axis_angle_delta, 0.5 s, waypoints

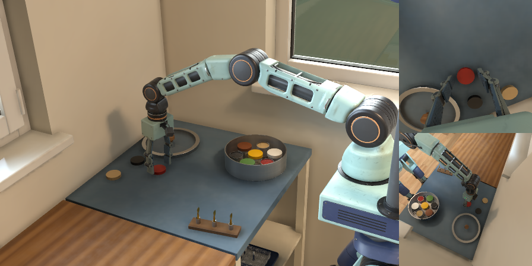R 728 -7 33, 7 -1 -100, 19 98 0, 68. Base. Camera -254 1245 990, 48 -74 -47, -85 -52 -5

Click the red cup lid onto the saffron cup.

position: 0.0 0.0 -0.9; rotation: -0.17 -0.98 0.05 0.2; gripper: 2.8
